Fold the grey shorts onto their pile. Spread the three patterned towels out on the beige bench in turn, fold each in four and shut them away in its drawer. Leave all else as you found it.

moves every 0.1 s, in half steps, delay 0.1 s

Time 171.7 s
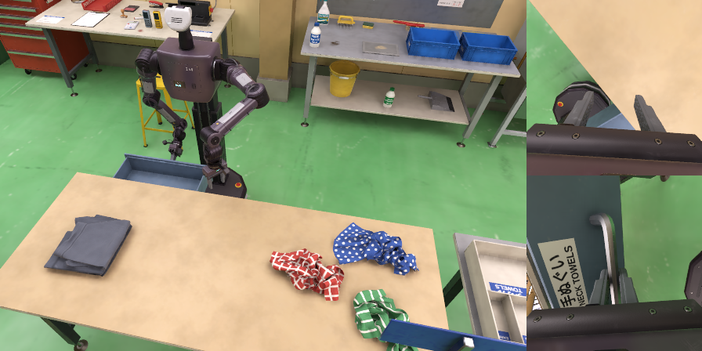C546 R360900655483549414510587548014e340803704 L448821542499600500421499439060e498725592

hold
hold
R508500537
R511500551e516492529
R510500547e512492528
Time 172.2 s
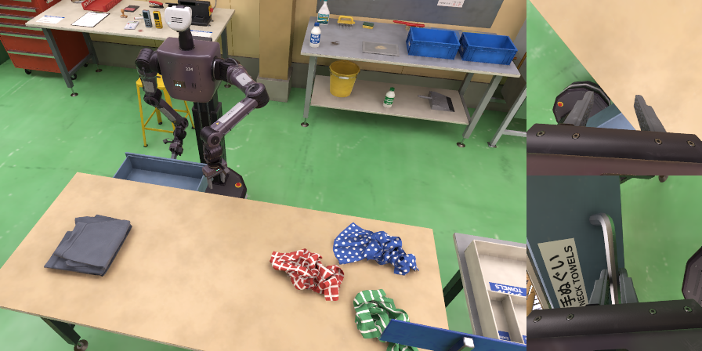C546 R360900657482549414510587548014e341802706 L448821542499600500421499438060e498725592

R507500531e503494514
Re499496506
hold
R505500523
R508500537
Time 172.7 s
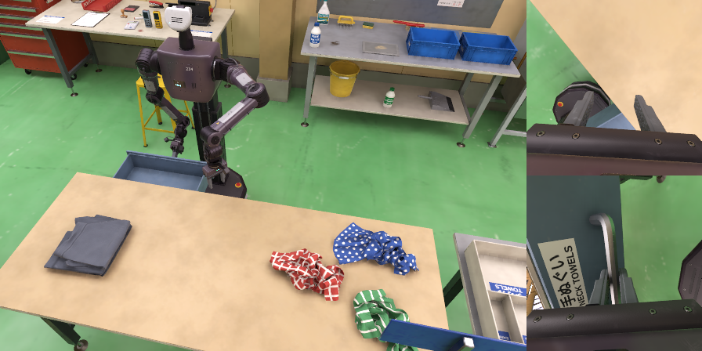C546 R361900661483549414510587548014e343802709 L448821543499600500421499438060e498725592

R511500551e520490526
R510500547e515490523
Re505494513
R505500522
hold
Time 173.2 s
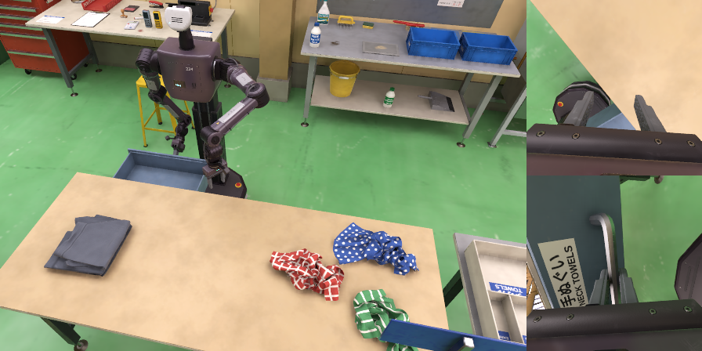C546 R362900665483549414510587548014e346801712 L448820543499600500421499438060e498725592

R504500520504500499510
R503500514504500499506
R501500506502500500526
R501500504
R498498502500500500521e494494509
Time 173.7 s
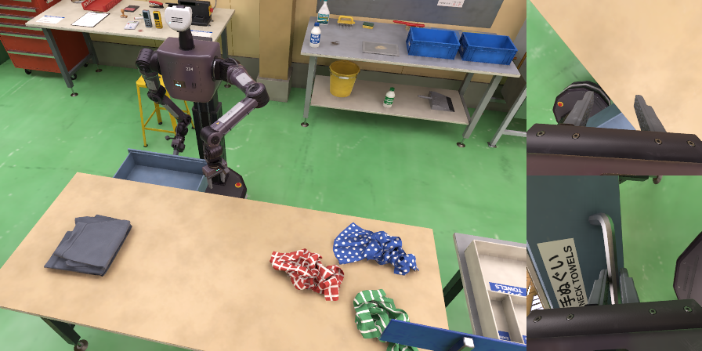C546 R362900666483550415510587549020e345801712 L448820543499600500421499439060e498725592

R501492516502500500500e490488522
R506482536504500499522e486482532
R506472546504500499500e478474540
R502464547506500499500e466468544
R490460531511502496500e432460537
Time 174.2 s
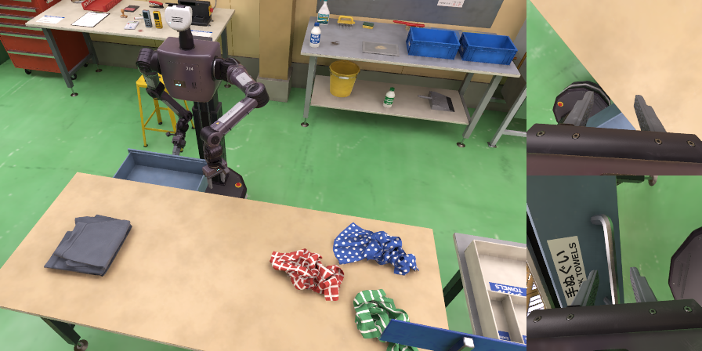C546 R363895674483553417511585552045e340795721 L448821543499600500421499439060e497725592

R481454514519504492500e409448532
R468444503523504491500e402434531
R465434497525502491503e400428519
R463426491523502491500
R463426489522504489505
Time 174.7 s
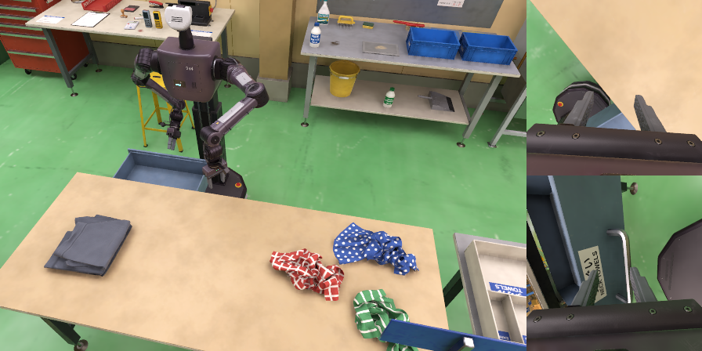C546 R357882676485568428517573566045e319781728 L448821543499600500421499439060e497725592

R463432488522506489500
R466438485523506491506
R471444480519506492500
R471450471512508491500
R468458464509510492500
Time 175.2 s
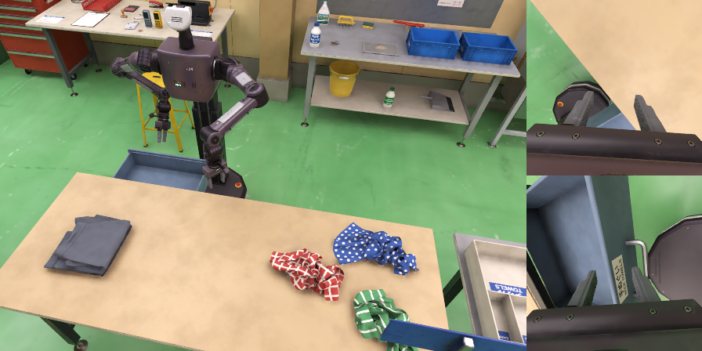C546 R346863671489584447527554579051e294760718 L448820543499600500421499439060e497725592

R464460457507510492504
R465462450509510492500
R464466444509510492500
R463466440509510494500
R464466438511510494503
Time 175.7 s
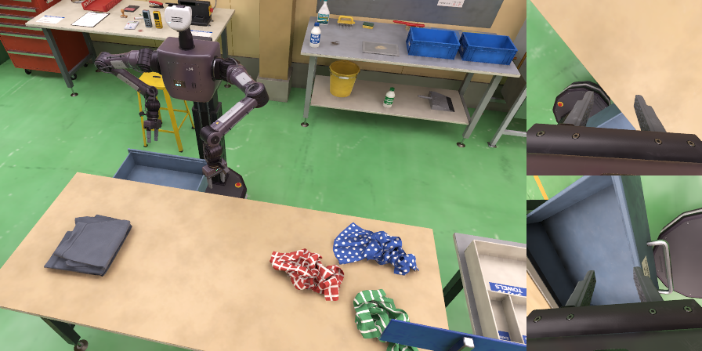C546 R337853659490588454538546580055e284748707 L448820543499600500421499438060e497725592

R466464436510510492500
R468464437509510492500
R471464441510510492500
R474462446510510492500
R475460450509510494500
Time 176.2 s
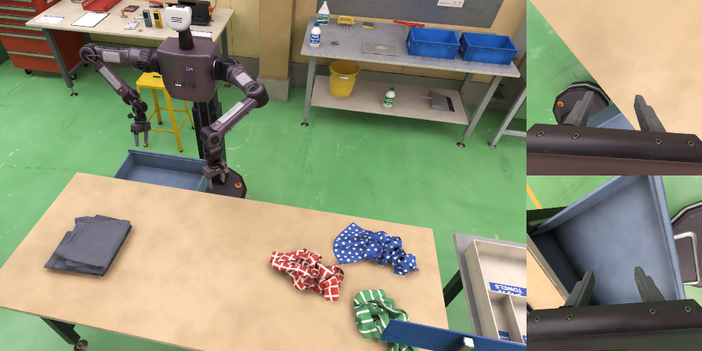C546 R328844641493593463548536580058e279726691 L448820543499600500421499438060e498725592

R477458450507510496500
R477458448505510497500
R479458449505510495500
R479456449505510497500
R479456449503508497500
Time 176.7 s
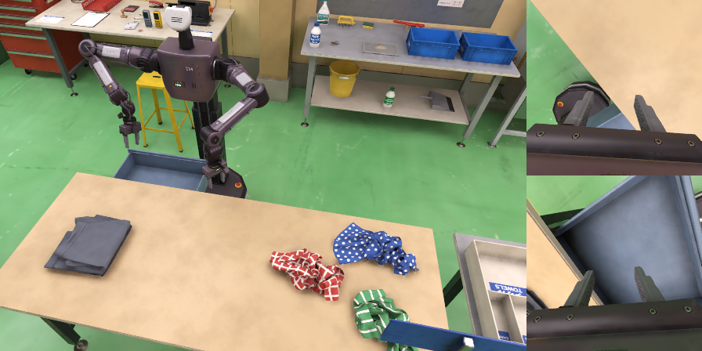C546 R320831624494595470557528577058e279727692 L448820543499600500421499439060e498725592

R479456451503508497500
R479454451505510497500
R480456453505508497500e511610475
R485458456503506497500e507564458
R489470470502506500500e504530460
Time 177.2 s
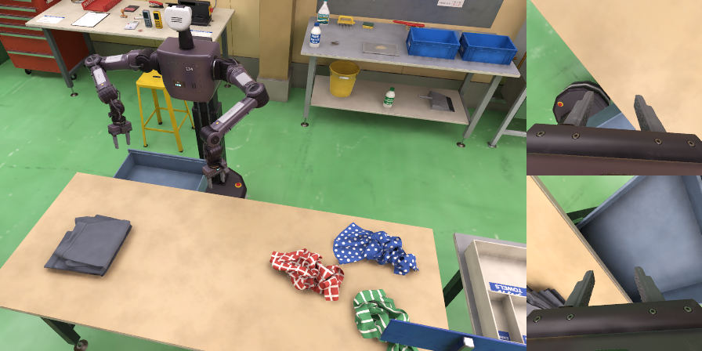C546 R315818609495596474564523573058e280748689 L448820543499600500421499439060e498725592

R498486490e502514479
R500496502e502508491
Re503508493
hold
hold
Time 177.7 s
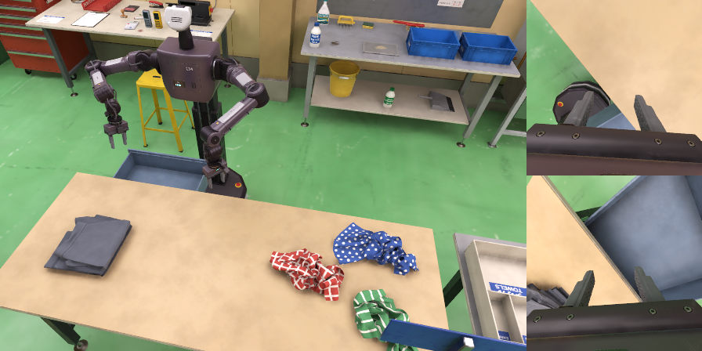C546 R314815606495597474566523572058e280749686 L448820543499600500421499439060e498725592

L514496509498494500500
L536492523497482503497
L550488532495474503500
L555488535495474503500
L554490533495474503500
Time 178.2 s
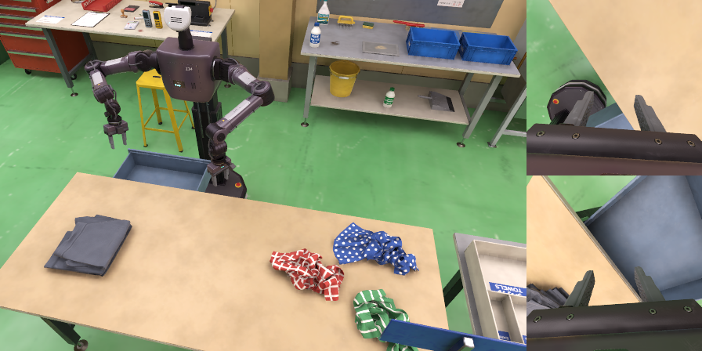C546 R314816606495597474566523572058e280749686 L456819548498600496431496428060e510725600

L552490532495474503496
L552490532495474503500
L552488532495474503500
L552488532495476503500
L552490532495476503497
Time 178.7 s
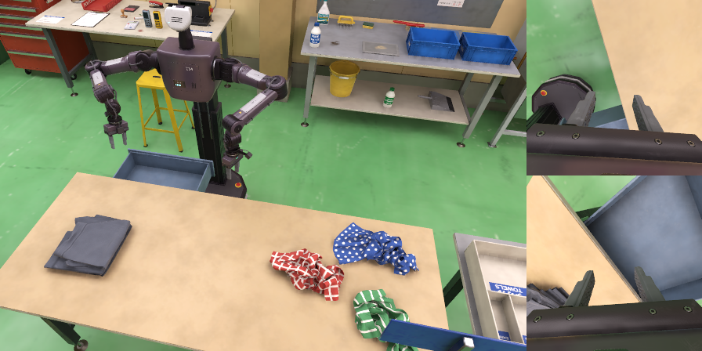C546 R314816606495597474566523572058e280749686 L469816555497599491449490415055e522727612

L552490534497474503500
L550488534497474503500
L552488532495474503500
L552490532495474503500
L538492525497482503500
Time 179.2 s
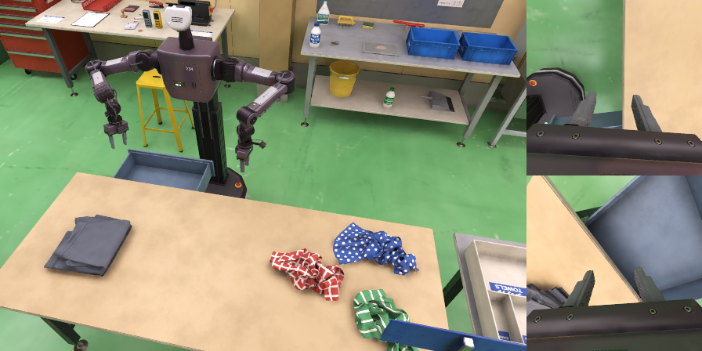C546 R314816606495597474566523572058e280749686 L483813564496599485472484405052e532730629

L515496513
hold
L498500500
hold
B501501500
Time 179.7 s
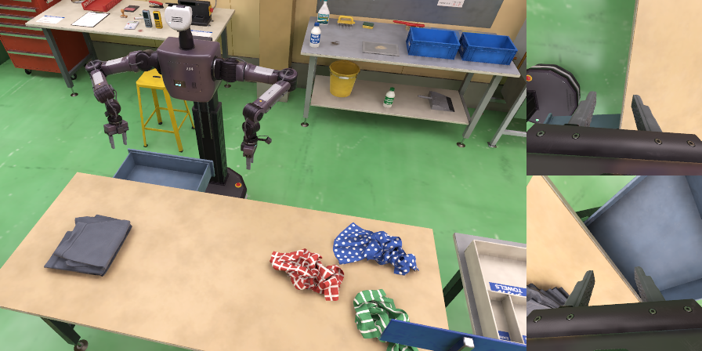C546 R314816606495597474566523572058e280750686 L488813567496598483480483404052e535732636

B502505500
B503511500
B505516500
B507521500
B509526500
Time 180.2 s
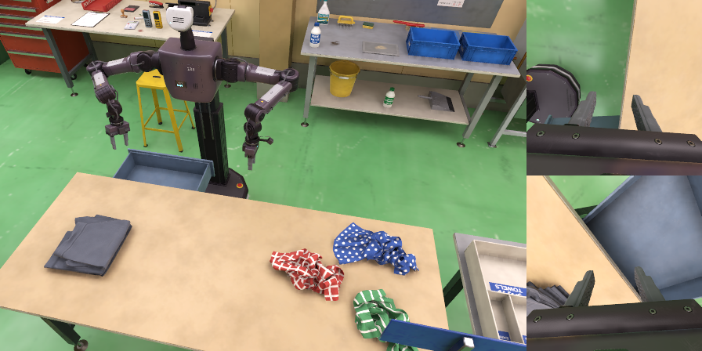C546 R317816604495596474566523572058e284750684 L491812565497598483479483404052e539732634

B511530500
B513534499
B514539499
B515543500
B516547500
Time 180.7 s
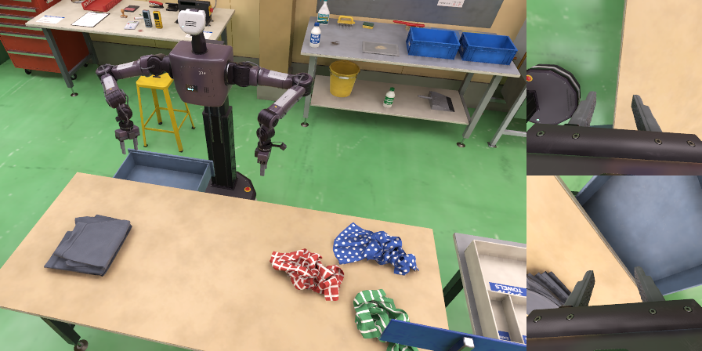C546 R333816594495597474566523572058e300750674 L507812555497598483479483404052e554732623

B518550500
B519553499
B520556499
B521559499
B521561500
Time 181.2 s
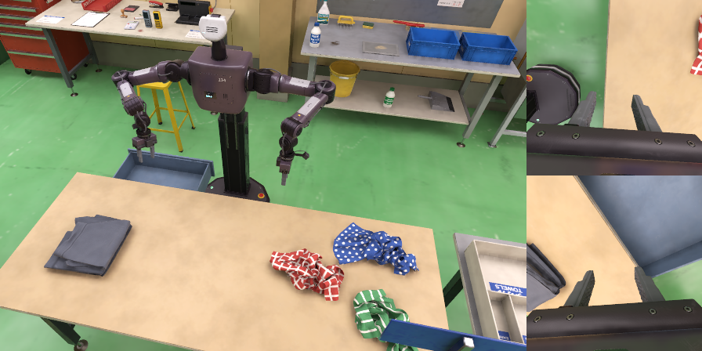C546 R359816579495597474566523572058e326750659 L533813539497598483479483404052e580732608

B522563500
B523565499
B523566499
B523566499
B523566500
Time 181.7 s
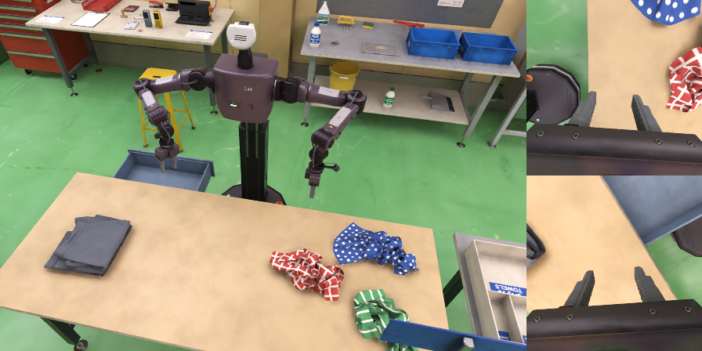C546 R391816559494597474566523571058e358750639 L565813519496598483479483404052e612732588

B523566500
B523565499
B523565499
B523564499
B522562500
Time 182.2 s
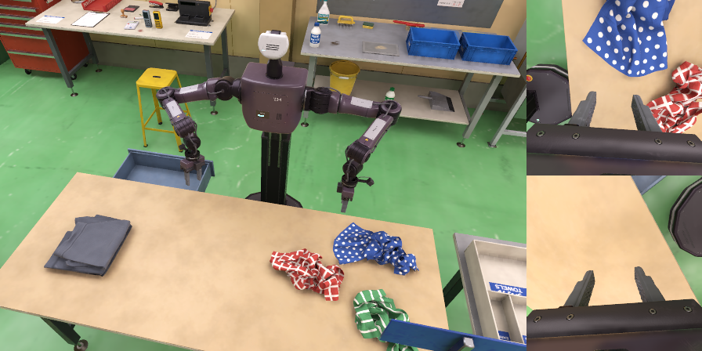C546 R424815539494597474566523571058e391750619 L598813498496598483479483404052e645732567

B521559500
B520557500
B519554499
B518552499
B517548499
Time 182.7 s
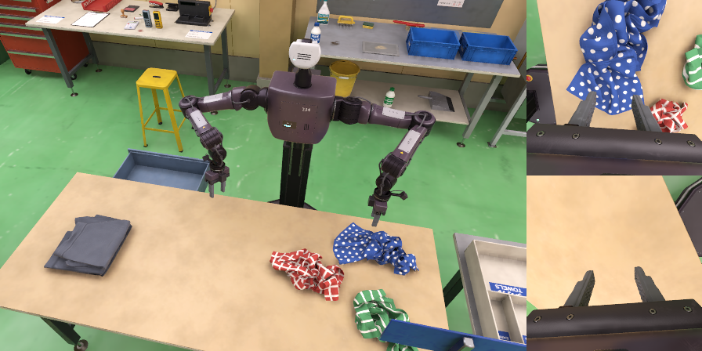C546 R454815521494597474567523571058e420750601 L627813480496599483479483404052e675732548

B516544500
B514540500
B513536500
B511532499
B509527499
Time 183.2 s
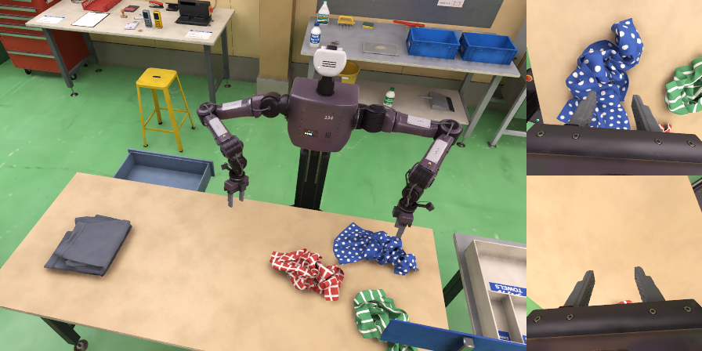C546 R475815507494597475567523571058e442749588 L649813466496599483478483404052e696732535

B508522500
B506517500
B504512500
B502507500
hold
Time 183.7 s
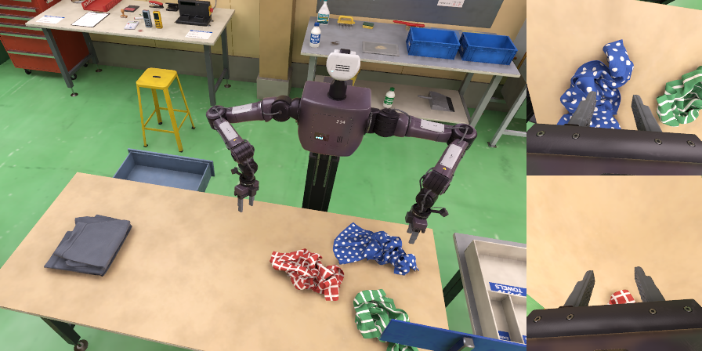C546 R486815501494597475567523571058e453749581 L659813459496599483478483404052e707732528

hold
hold
hold
hold
R515500493502496500500e499498476 L479500497502506500500
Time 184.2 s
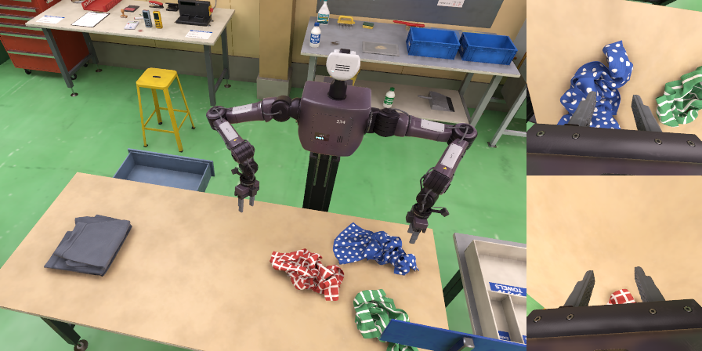C546 R485816501494596474567523571058e453750581 L659812460496598483478483404052e707732528

R526502486504494499500e497492458 L455500492502514498500
R528504479506494501497e496490446 L444500486502518498500
R532506476506492501500e500486436 L435500486503518497500
R534508476506490501500e504490436 L429500487503520495500
R534512476506490501500e507496439 L426502490501522496500
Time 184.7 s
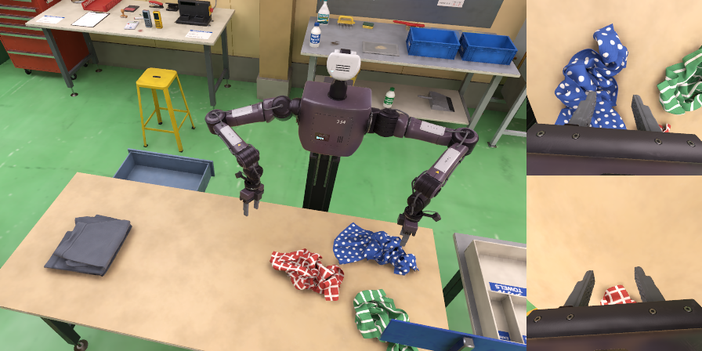C546 R492817496495597478563520575058e452747570 L647813456496599486466485407052e702729516

R534512476506490501500e511498438 L426502492502522498500
R534514476506490501500e513498440 L426502492503522497500
R534516476508490500500e515502441 L424504492503522497500
R533518474508490498492e522508442 L423504493502520498500
R535520474506492499493e522504444 L423506493502520498500
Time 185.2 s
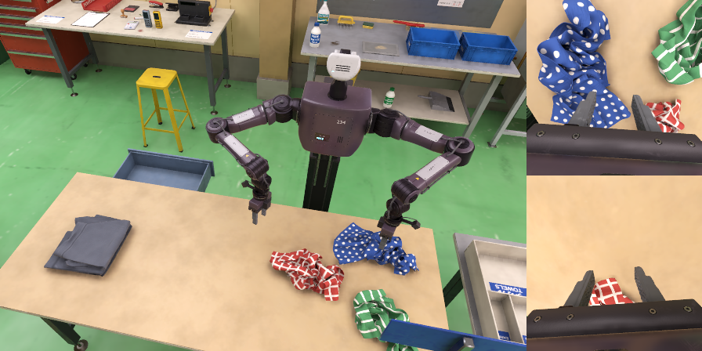C546 R501821489497599485555515582055e455746554 L627814453497599489447489416052e689726499

R535520474506492501500e522496444 L423506495503522497500
R533520474506490501500e526494443 L423506495503524497500
R533524474506488499500e529496446 L421510497503526497500
R531528473506488499500e529492448 L420514500504528499500e419496461
R531530473506490499500e533486445 L420518500504530499500e416498464
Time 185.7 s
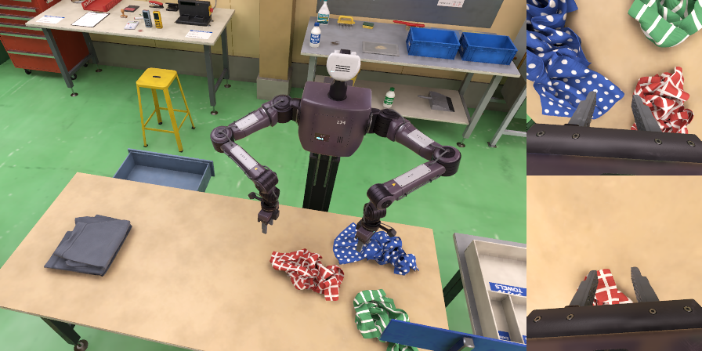C546 R510827481498600491547508588048e462746539 L605817451498600493429494429052e670725485

R531534473506490499497e537484445 L420524500503530497500e415508468
R529538473506488499500e541486446 L418528502506530499500e410514473
R528542471506488501500e542498451 L417532504506530499500
R528544471506490499500 L417534504503530497500
R526538478504492499500 L430530506503526497500
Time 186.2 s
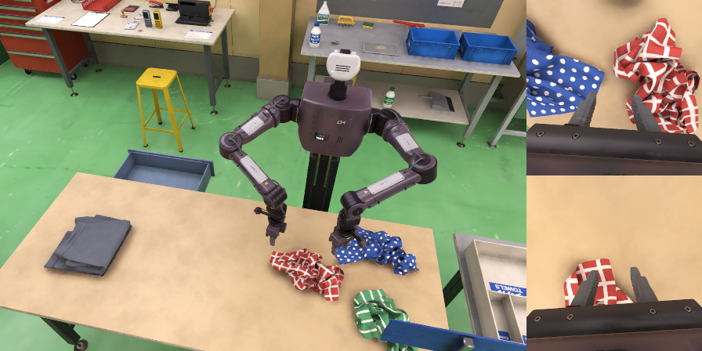C546 R519839471500600499536501593045e474744522 L579825451499600499411499455052e641728477

R514518489502494500500 L462514504502514500500
hold
L505496503
hold
hold
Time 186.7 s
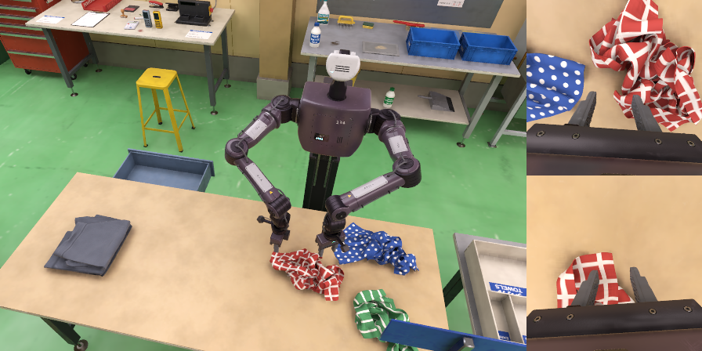C546 R522843469500600500533500594045e477745520 L572828452500600500407500463052e635729476

hold
hold
hold
L503498503
R503498503 L505498503
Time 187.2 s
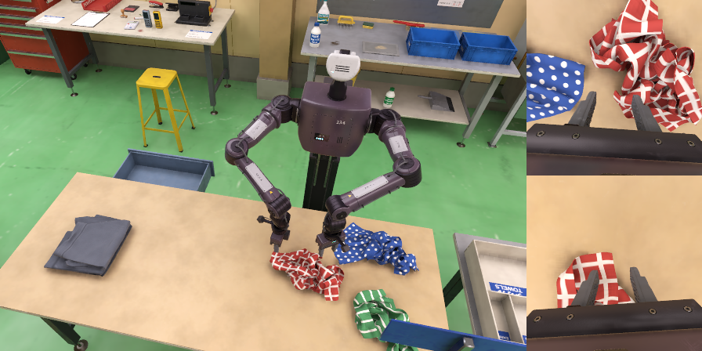C546 R521843469500600500533500594045e477745520 L572828451500600500407500463052e635729476

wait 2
L500500502
hold
R500504502498500500500 L502502510496500509500
R498512500498500500497 L504506520492500520500
R500514500498498500500 L507510523491498525500
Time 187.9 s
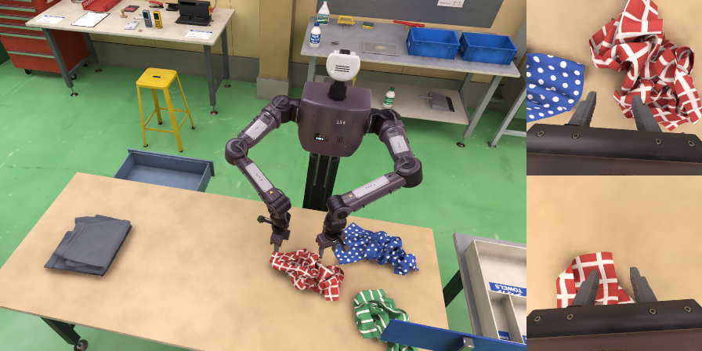C546 R521844469500600500533500594045e477746521 L572829452496600498407495463052e642730477

R502514498 L505510521489498525503
R500514498497498503500 L502510518489498525500
R498512498 L500508516489498525505
R498512498 L497510515489498525500
R498512498498498500500 L497510513491500525500
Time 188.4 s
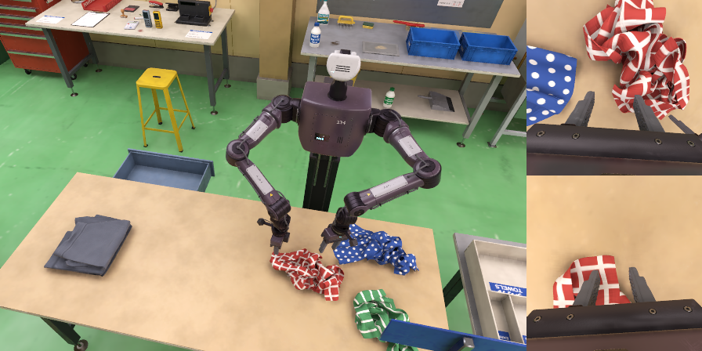C546 R521848468499600498532502595042e478748520 L573832457472595488412470463057e660736481

R500510500496498501500 L498510511491500525500
R500510500 L498510509489498525503
R500510500498498500500 L495512507489498525500e537518520
R500508500498498500500 L495512505491498525500e531520520
R498506502 L494512501493500516500
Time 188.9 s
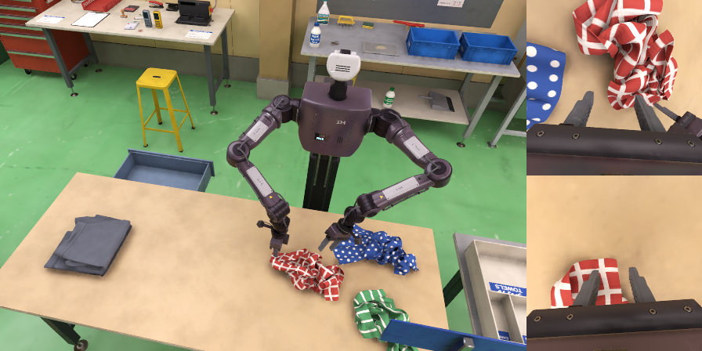C546 R521852467499600496530504595042e478749520 L572835459451585479422447466060e672741487

R498508502 L495514503
R498508502 L492514502
R500506502 L492516500
R500504502 L489518498
R500504502 L487518499
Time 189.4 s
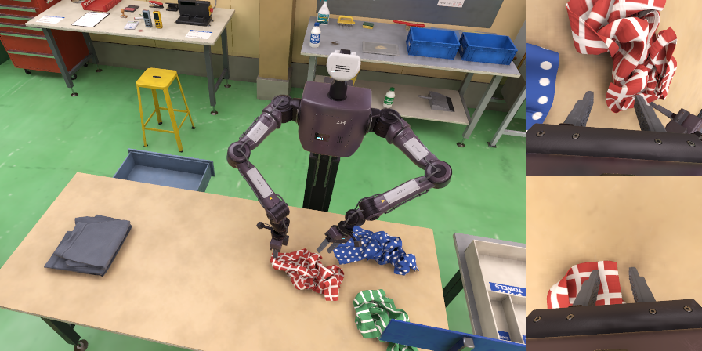C546 R520854467499600496530505595042e478750520 L570839459447582478425443467060e672744487

R500504502 L487518497
R500504502 L485518495
R498504502 L484520493
L482520492
R498504502 L488512492
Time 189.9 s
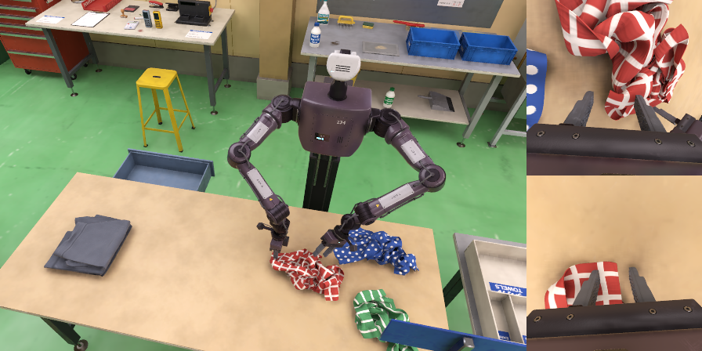C546 R521855467499600496530505595042e479751520 L566845457447582478425443468060e665749484

L496504499
R498504502498500500500
hold
R498504502498500500489 L500498500500500500485
hold
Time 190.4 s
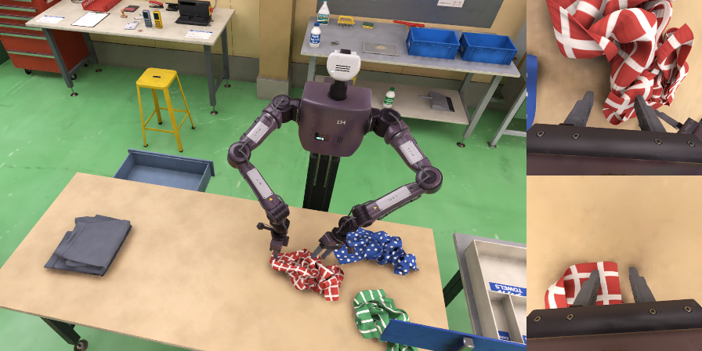C546 R521855467499600495530505595042e479751520 L564847457447582478425443468060e664749484

R498504500500500500479 L498498502500500500470
hold
R497502495496500501475 L500500502500500500470
R500502498 L500500500
R498504500500500500495 L500498502498500500492
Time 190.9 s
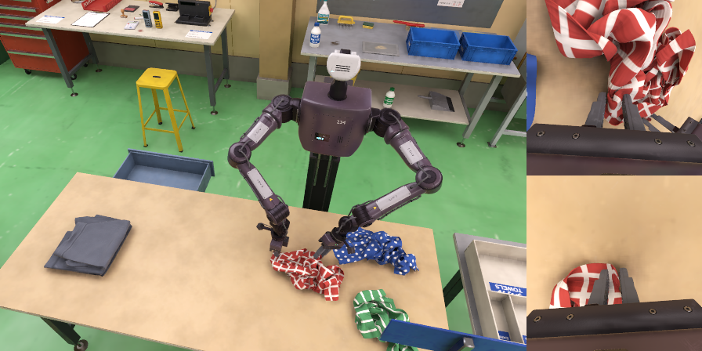C546 R521855467499600495530505595011e479751520 L564847457447582478425443467016e664749484

R498502500500500500495 L500498502498500500493
hold
L500498500500500500495
hold
hold
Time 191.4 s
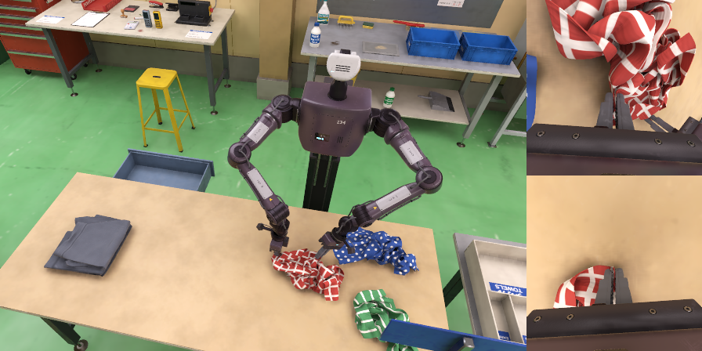C546 R520855466499600495530505595003e479751520 L564847456447582477425443468004e664749484

hold
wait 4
R498494502496500501500 L502492500501488494500
R499482504492498502500 L504482499504478489500
R497472505490498500500 L504476501503476487500
R497468503490498502500 L508474500503476485500
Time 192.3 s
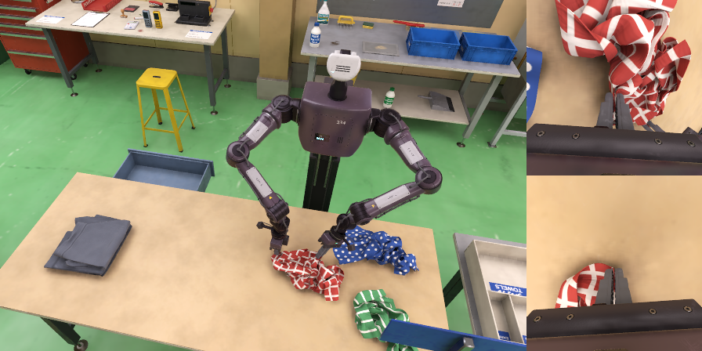C546 R520853466498600491529509595003e478750521 L565844456454585474426447459004e663748484

R498464502492496502500 L510468500505476485500e468478485
R498460502492496502500 L510466498505476485500e465476483
R498456502492496502500 L510464498503476485500
R498454502490498502500 L510460500503476485500
R498450500490498502500e489474507 L510456500503474485500
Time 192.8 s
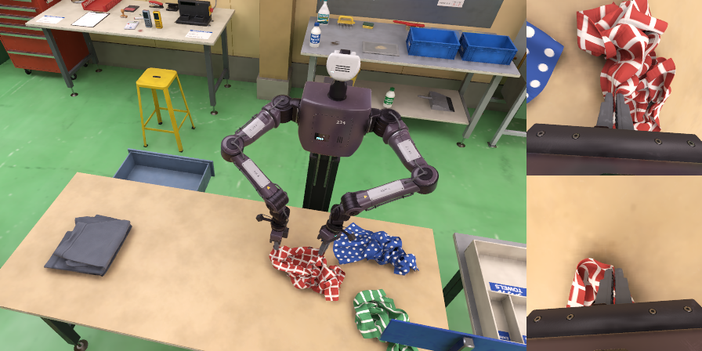C546 R519841467497598482526519595003e471744526 L568834455475591468431460439004e655742480

R496448501493496504500 L512454499503474485500
R496446501493496504500 L512454497503476487500
R498444500490498502500 L512452497504476489500
R497440497486498503500 L511446495497476497500e480470494
R497434495484498504500 L509440494491478506500e498454498
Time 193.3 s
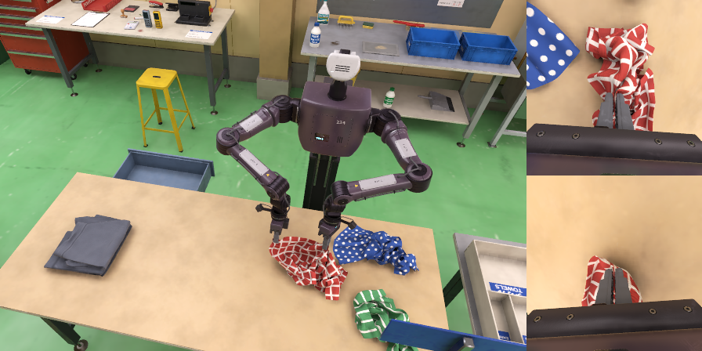C546 R518827466495596474523527594003e468738529 L570822454491594466442467425004e647738478

R496424491482498504500 L508434490490480512500e510448500
R493416487483498506500 L509426486489480513500e513438505
R492412481483500506500 L510422481489480513500e508428508
R491408479482500504500 L508420480491480512500e507434511
R489406478482498504500e495454513 L505416478490480512500e507434515
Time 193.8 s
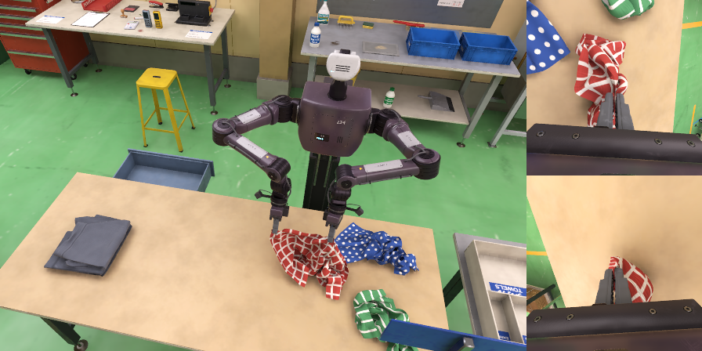C546 R516805462491590458520543588003e464730533 L572803450489588455462454420004e650721478

R489406478482498504500e497444513 L505414478489480513500e504430520
R491408479482498504500e501444514 L506416480489480513500e502436520
R494410481482498504500e503450514 L504416481489480513500e501440522
R496412480482500504500e503462512 L504418481486488509500e501442524
R496416480482500504500e505462511 L502420481482496504500e505456521
